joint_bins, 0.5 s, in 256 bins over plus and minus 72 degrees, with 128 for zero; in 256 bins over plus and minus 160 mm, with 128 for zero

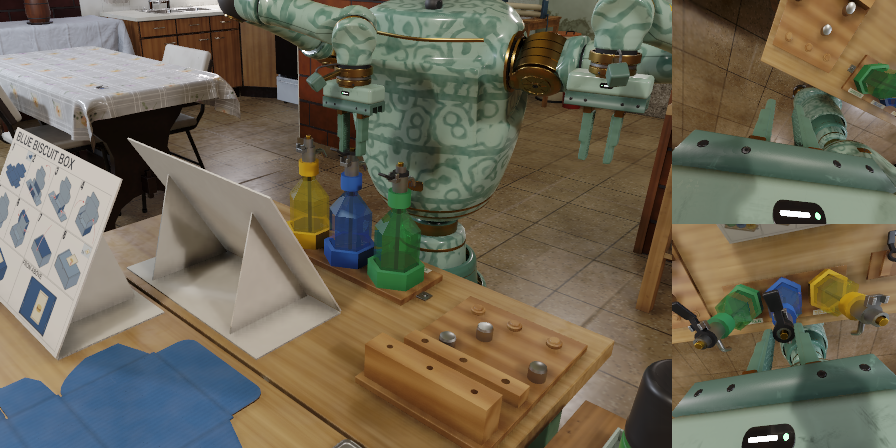R joints 125 16 -101 109 139 -94 125, 405 -14 249, 1 0 -100, -14 -99 0, 29. L joints 147 81 -115 115 155 -134 84, 391 411 308, 1 0 -100, -1 -100 0, 25. Torso joints 264. Base. Camera 1355 536 590, -77 -48 -42, -53 85 1

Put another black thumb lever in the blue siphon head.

128 128 128 128 128 128 128 0 128 128 128 128 128 128 128 57 128 128 128 128
